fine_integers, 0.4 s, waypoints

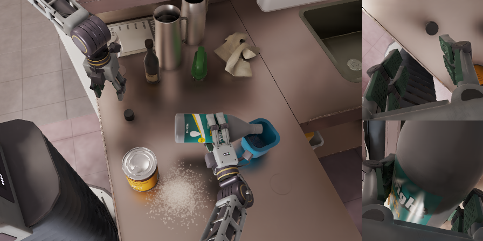R 671 -125 143, 30 95 1, -9 4 -100, 76. L 447 127 178, 1 0 -100, 76 -64 0, 60. Camera 364 -458 930, 25 43 -86, 87 -50 0
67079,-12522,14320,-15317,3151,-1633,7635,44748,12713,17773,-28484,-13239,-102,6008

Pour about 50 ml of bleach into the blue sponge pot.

67076,-12527,14389,-15298,3157,-1626,6666,44744,12704,17777,-28485,-13240,-102,6009
